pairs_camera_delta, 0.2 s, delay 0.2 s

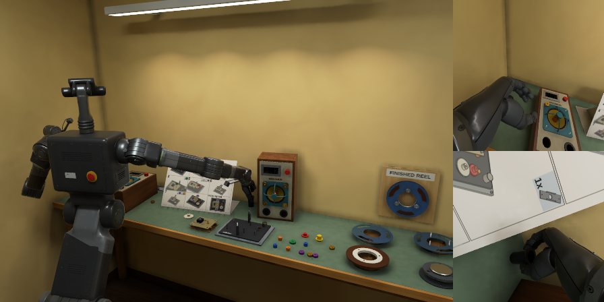R 136 269 1990, 37 89 28, -9 -26 96, 27, tips 15 25 124, 24 67 125, 6 67 125, -10 40 62, -21 40 56. L -780 -13 1991, 72 64 27, 13 26 -96, 28, tips 15 -25 124, 24 -69 125, 7 -69 125, -10 -40 66, -21 -39 60. Base. Camera 836, -2 -96 -26

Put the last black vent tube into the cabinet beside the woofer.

R: position x=-1 y=-6 z=-1 grip=-15 thumb thumb_x=+1 thumb_y=+12 thumb_z=-3 index index_x=-1 index_y=-5 index_z=-1 middle middle_x=+0 middle_y=-5 middle_z=-2 ring ring_x=+0 ring_y=+1 ring_z=-5 little little_x=+0 little_y=+1 little_z=-4 | L: position x=+0 y=+0 z=+0 grip=+1 thumb thumb_x=+0 thumb_y=+0 thumb_z=+0 index index_x=+0 index_y=+0 index_z=+0 middle middle_x=+0 middle_y=+0 middle_z=+0 ring ring_x=+0 ring_y=+0 ring_z=+0 little little_x=+0 little_y=+0 little_z=+0 | base forward=+0 left=+0 turn_left=+0.0
